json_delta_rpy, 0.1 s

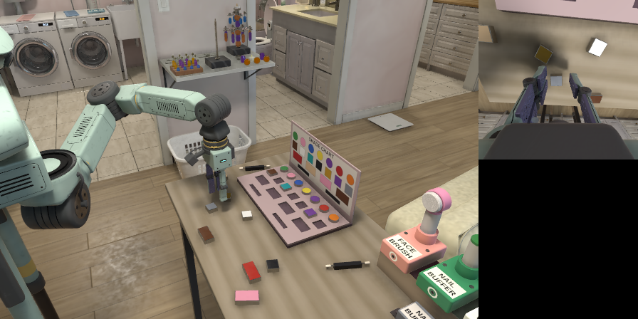R 614 -62 903, 0 0 -100, -15 -99 0, 40. Base. Camera 202 -755 1492, 49 70 -52, 81 -59 -3

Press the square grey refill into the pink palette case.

{"arm": {"position": {"x": -6.5, "y": 2.0, "z": -5.1}, "rotation": {"roll": 0.2, "pitch": -0.1, "yaw": 0.4}}}
